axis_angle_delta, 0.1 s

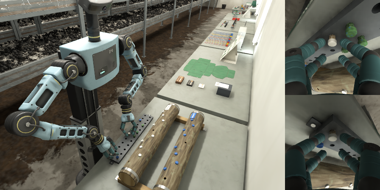R 269 -190 44, 35 35 -87, -70 71 0, 25, tips 19 -21 131, 19 21 131, -19 20 131, -19 -20 131. L 270 -17 43, 36 -35 -87, 70 71 0, 24, tips 18 20 131, 19 -20 131, -19 -20 131, -19 20 131. Base. Camera 720 -733 898, -38 74 -55, 88 47 3

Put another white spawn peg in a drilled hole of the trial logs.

right position: 0.0 0.0 0.0; rotation: 0.04 -0.65 0.76 0.6; gripper: 2.5; index: 0.0 0.0 0.0; middle: 0.0 0.0 0.0; ring: 0.0 0.0 0.0
left position: 0.0 0.0 0.0; gripper: 2.5; thumb: 0.0 0.0 0.0; index: 0.0 0.0 0.0; middle: 0.0 0.1 0.0; ring: 0.0 -0.1 0.0
base: 0.0 0.0 0.0
